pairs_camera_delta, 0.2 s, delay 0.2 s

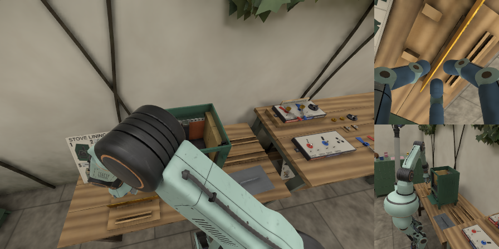R -276 309 674, -2 59 81, 19 80 -58, 20, tips 0 -18 147, 16 9 147, -15 9 147. Base. Head -10 49. Camera 875, 0 -65 -76

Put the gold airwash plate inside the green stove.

position x=-8 y=+55 z=+33 rotation rx=-4.4 ry=+0.6 rz=-0.4 grip=+1 thumb thumb_x=+0 thumb_y=+0 thumb_z=+0 index index_x=+0 index_y=+0 index_z=+0 middle middle_x=+0 middle_y=+0 middle_z=+1 | base forward=+0 left=+0 turn_left=+0.0 | head pan=-0.1 tilt=-0.1
